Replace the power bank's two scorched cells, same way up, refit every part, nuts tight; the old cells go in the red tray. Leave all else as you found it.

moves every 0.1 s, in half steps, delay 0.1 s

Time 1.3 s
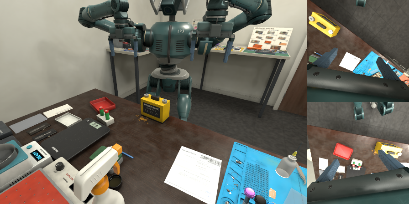C529 R464539442500600500598500480110e407497491 L552534390500600500598500481110e612491433

hold
B500502498
B502506493
B504511486
B506517479
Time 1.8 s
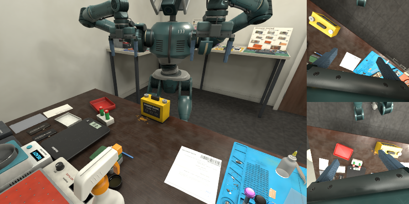C529 R464539442500600500598500478110e409497492 L552534389500600500598500479110e613491430

B507522473
B508526467
B510530462
B511533459
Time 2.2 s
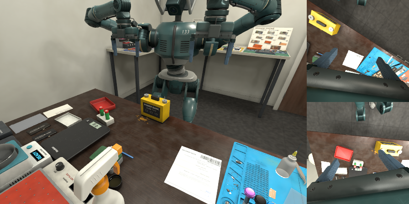C529 R466539443500600500596500470110e414497496 L549534383500600500596500471110e613491421

B512535457
B512536456
B512535455
B511534457
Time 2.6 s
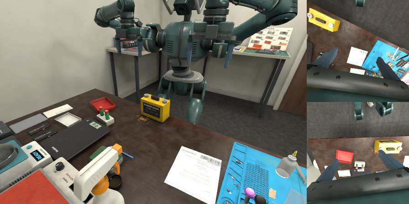C529 R471539444500600500590500457110e428497505 L544534372500600500590500457110e613491399

B511532460
B510529463
B509526467
B507522473
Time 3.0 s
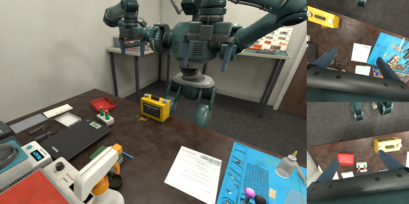C529 R474539444500600500585500448110e437497509 L539534365500600500586500448110e611491386

B505517479
B503511485
B502506493
hold
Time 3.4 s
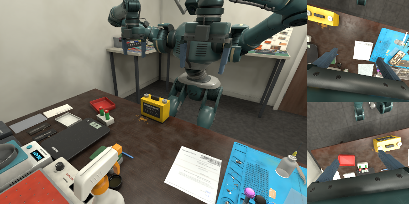C529 R476539444500600500582500443110e443497512 L536534361500600500582500443110e609491377

hold
hold
hold
hold
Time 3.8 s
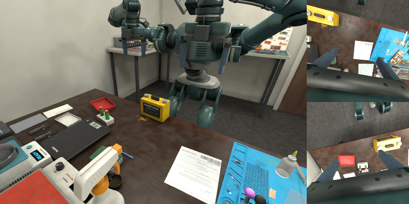C529 R476539444500600500582500443110e443497511 L536534361500600500582500443110e609491377

R507514487500508500460 L520510500500496500500
R513530476500522500460 L542520498500488500500
R519542465500552500460 L571534496500464500500
R522548459500580500460e508490456 L592544498500442500500
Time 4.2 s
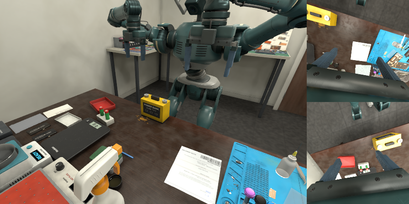C529 R478543441500600500574500433091e444497509 L543537361500600500586500450110e613492376

R525550457500596500460e512486452 L603550498500428500500
R524548458500600500460e512488452 L608552497501424501500
R522548459500600500465e514492451 L603550498501430501500
R522550459499600501500e515492449 L593546499500438500500
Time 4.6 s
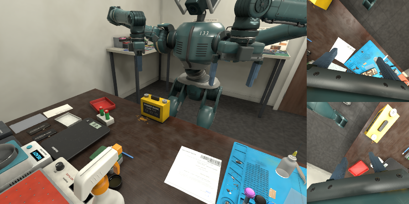C529 R483554431500600500512500401055e446495498 L565548360499600500600501501110e635499378

R522550459499600501500e518492449 L571534499501460499500
R522550459500600500500 L547522500501482499500
R522550457500598500500 L524510499
R522550457499588501500
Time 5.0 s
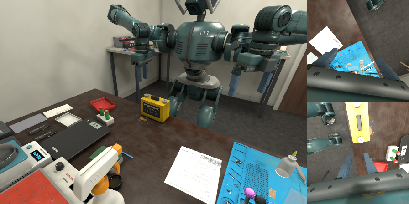C529 R488565422500600501442501419034e450493487 L579555361500600500597500526110e650506383

R519542465499560501500
R513530476499530499500
R507514487
R502504496499502501500
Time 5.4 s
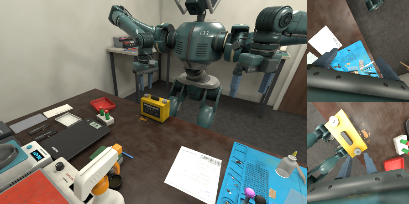C529 R491573416500600500416500446034e453495477 L579555360500600500597500526110e650507383

R500500500
R500500500500500500500
hold
R500502500
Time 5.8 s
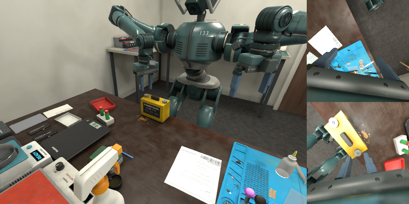C529 R492574415500600500416500446034e454495476 L579555360500600500597500525110e650507383

R500514500
R501528499e503504492
R501534499
R501532499
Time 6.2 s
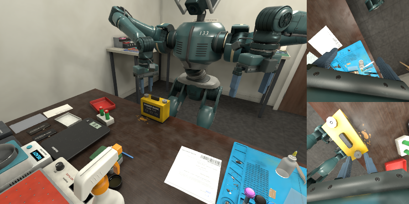C529 R492578415500600500416500446034e454496475 L579555360500600500597500525110e650507383

R500526500 L500500500
R500518500
hold
R500502500
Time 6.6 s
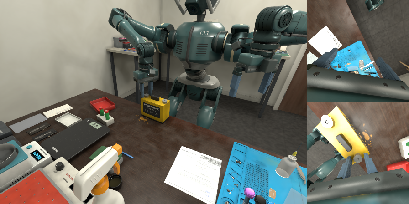C529 R492583415500600500416500446034e454498473 L579555360500600500597500525110e650507383

hold
hold
R500500500500500500476
hold
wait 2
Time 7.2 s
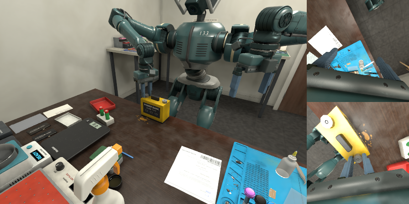C529 R492583415500600500416500446022e454498473 L579555360500600500597500525110e650507383

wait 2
R500502500
R500508500
R500510500500494500500
R500510500500486500500
R500510500500476500500
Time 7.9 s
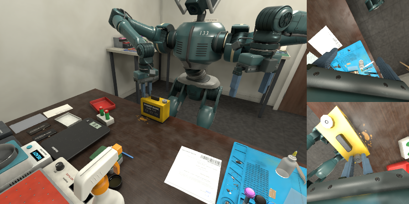C529 R492583415500600500416500445021e454499473 L579555361500600500597500525110e650507383

R500510500500470500500
R500510500500466500500
R500510500501462499500
R500510500501466499500
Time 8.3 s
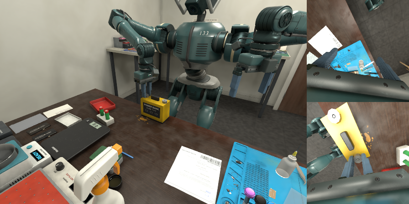C529 R492583415500600500429499430021e453500473 L579555361500600500597500525110e650507383

R500510500500472500500
R500510500500482500500
hold
hold
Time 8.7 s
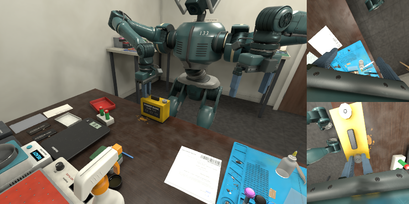C529 R492583415500600500444500417021e453501474 L579555361500600500597500525110e650507383

R500506500500472500500
R500502500500440500500
R501500501501416499500e496508501
R501500501501398499500
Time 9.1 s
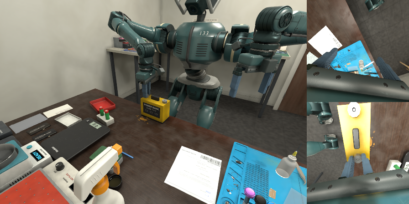C529 R492583415500600500463500407021e452502474 L579555360500600500597500525110e650507383

R501500501501390499500
R501500501501390499500e496512501
R501500501501392499500
R501500501500392500500
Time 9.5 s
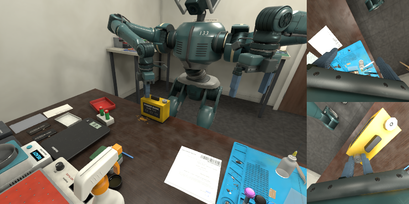C529 R492583415500600500539500408021e451504474 L579555360500600500597500525110e650507383

R500500500500390500500
R500500500501390499500e497510500
R500500500501390499500
R500500500500392500500
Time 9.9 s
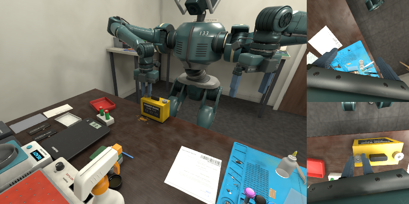C529 R492583415500600500594500465021e450507475 L579555360500600500597500525110e650507383

R501500501500408500500
R501500501500430500510
R503500500500460500500
R500500500
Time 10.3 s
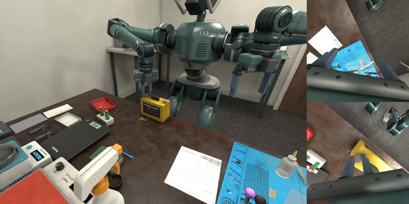C529 R492583416500600500595500532025e449510475 L579555360500600500597500525110e650507383

hold
R500500500500504500500e503494497
R500500500500528500500e504492496
R500500500500556500500
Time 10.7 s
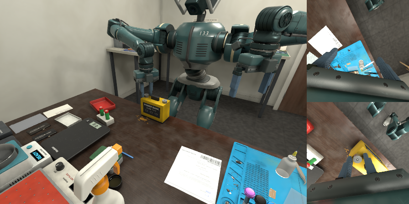C529 R492583416500600500593500537031e449510475 L579555360500600500597500525110e650507383

R500500500500584500500
R501500499500604500500e506486497
R501500499500612500500
R499500499500612500500
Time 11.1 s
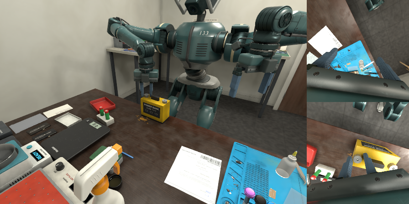C529 R492583415500600500598500480031e450508475 L579555360500600500597500525110e650507383

R497500500500614500500e504486499
R500500500500614500500
R501500499500612500500
R500502500500612500500e507488496
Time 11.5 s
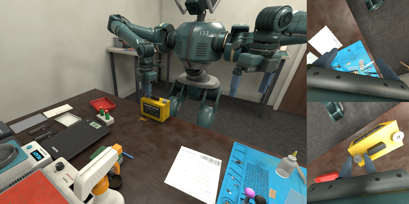C529 R492582415500600500550500413031e451505474 L579555360500600500597500525110e650506383

R500500500499614501500
R500498500499614501500 L500500500
R500500500500614500500e509482497
R500500500500612500500
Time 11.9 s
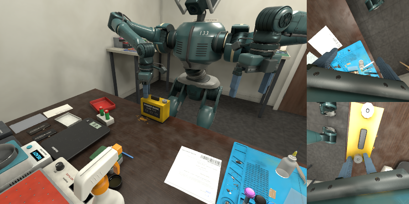C529 R492583415500600500468500405031e452502474 L579555360500600500597500525110e650507383

R500500500500612500500
R500500500500612500500e510478499
R499500501500614500500
R499500501500614500500
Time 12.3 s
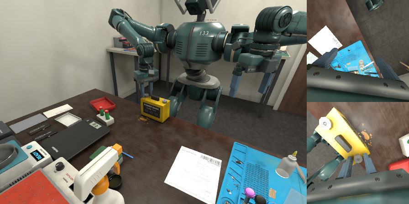C529 R492583415500600500408500460031e454498473 L579555360500600500597500525110e650507383

R500500500500614500500
R500500500500612500500e517474495
R500500500501612501500
R500498500500614503500e510486496
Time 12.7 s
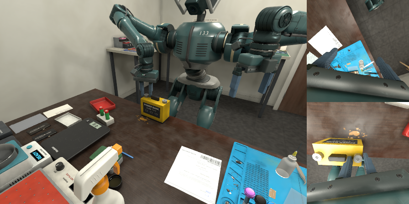C529 R492583415500600500409500542031e457493473 L579555360500600500597500525110e650507383

R500500500499612501500
R499500501500612500500e503496500
R500500500500614500500e499504501
R501500499500610500500
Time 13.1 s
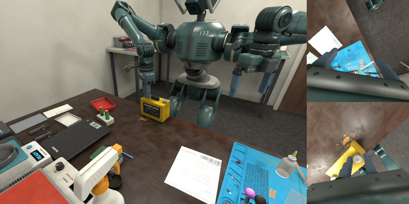C529 R492583415500600500482500598031e459491472 L579555360500600500597500525110e650507383

R500500500500594500500
R500500500500572500500
R500500500500542500500
hold
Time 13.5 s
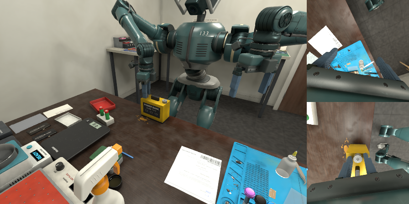C529 R492583415500600500543500590031e461489472 L579555360500600500597500525110e650507383

R500500500
hold
R500500500500500500479
hold
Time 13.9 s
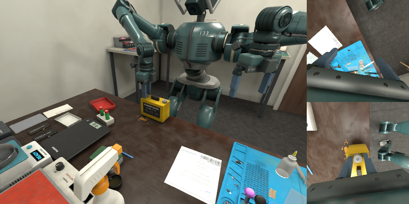C529 R492583415500600500545500589031e461489472 L579555360500600500597500525110e650507383

R500500500
hold
R500500500500494500500
R500500500500472500500
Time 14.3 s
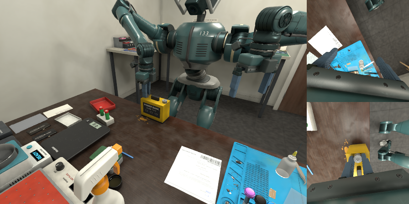C529 R492583415500600500545500589021e461489472 L579555360500600500597500525110e650507383

R500500500500444500500
R500500500500416500500
R501500501500398500500
R501500501500390500500
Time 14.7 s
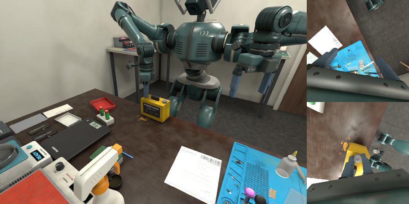C529 R492583415500600500499500600021e458491472 L579555360500600500597500525110e650507383

R500500500500390500500
R500500500501390499500e489518503
R500500500501388499500
R500500500500388500500
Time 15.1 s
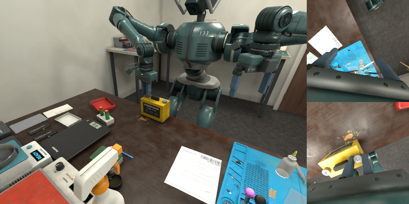C529 R492583415500600500426500567021e455496473 L579555360500600500597500525110e650507383

R501500501500388500500
R500500500500388500500
R500500500501390499500e493514501
R500500500501390499500
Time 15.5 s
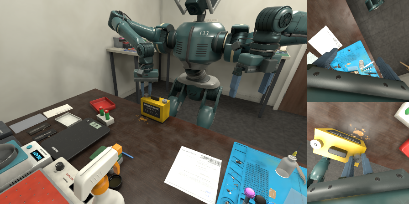C529 R492582415500600500402500480021e452501474 L579555360500600500597500525110e650507383

R501500501500390500500
R501500501500388500500
R500500500501388499500e496512501
R500500500501388499500
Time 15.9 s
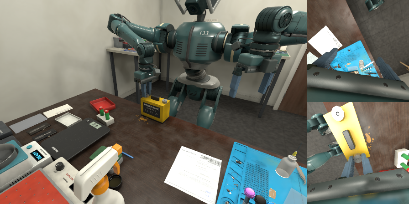C529 R492582415500600500440500420021e451504474 L579555360500600500597500525110e650507383

R500500500501388499500
R501500501501388499500
R501500501501388499500e497508500
R501500501501390499500
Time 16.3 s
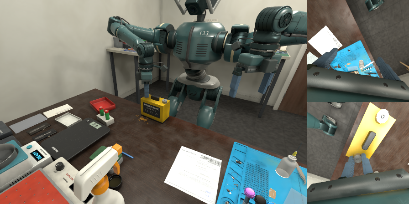C529 R492582415500600500518500402021e450507475 L579555360500600500597500525110e650507383

R500500500500388500500
R500500500500388500500
R500500500501388499500e500510497
R501500499500388500500
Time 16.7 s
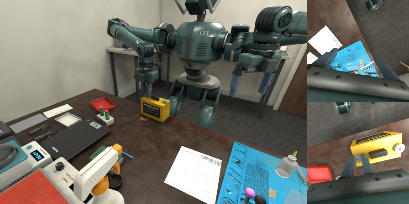C529 R492582415500600500585500447021e449510475 L579555360500600500597500525110e650507383

R503500500500390500500
R500500500500406500500
R500500500500428500510e500500500
R500500500500460500500
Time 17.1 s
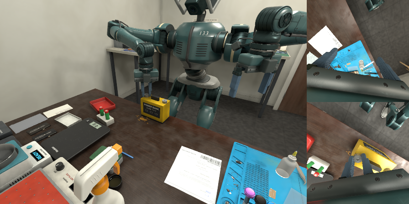C529 R492582415500600500598500518021e449512475 L579555360500600500597500525110e650507383

hold
R500500500500498500500
R500500500500504500500
R500500500500528500500
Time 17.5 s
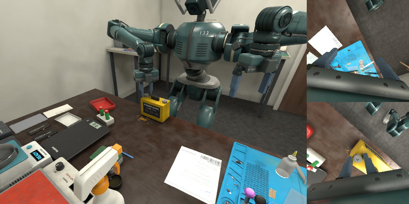C529 R492582415500600500596500529031e449511475 L579555360500600500597500525110e650507383

R500500500500558500500
R500500500500586500500
R501500499500604500500e504490496
R501500499500610500500
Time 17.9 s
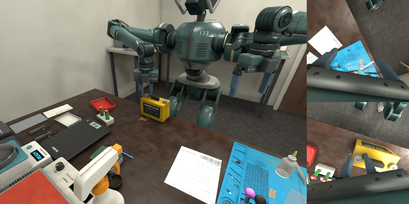C529 R492582415500600500598500481031e449511475 L579555360500600500597500525110e650507383

R500500500500612500500
R499500501500612500500e506488497
R500500500500612500500
R500500500500614500500
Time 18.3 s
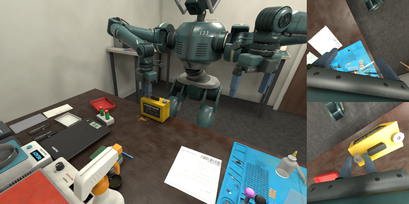C529 R492582415500600500542500409031e450508475 L579555360500600500597500525110e650507383

R500500500500612500500e504486499
R500500500500614500500
R500500500499614501500
R500500500499614501500
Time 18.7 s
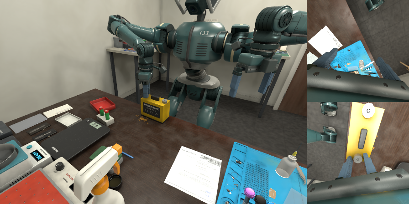C529 R492582415500600500470500405031e450506474 L579555360500600500597500525110e650507383

R500500500500612500500e509482497
R500500500500612500500
R500498500500612500500
R501500501500614500500
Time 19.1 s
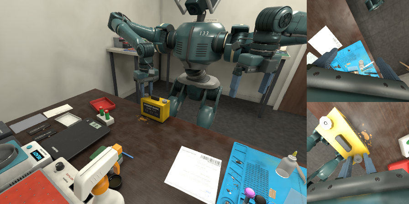C529 R492582415500600500405500469031e452502474 L579555360500600500597500525110e650507383

R500500500500614500500e510480496
R500500500500612500500
R500498500500612500500
R500500500500612500500
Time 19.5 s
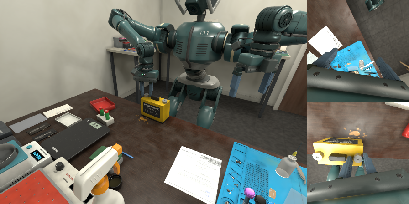C529 R492582415500600500409500541031e454499474 L579555360500600500597500525110e650507383

R500500500501612501500e514476495
R500500500501614501500
R500500500499614501500
R499500501499612501500
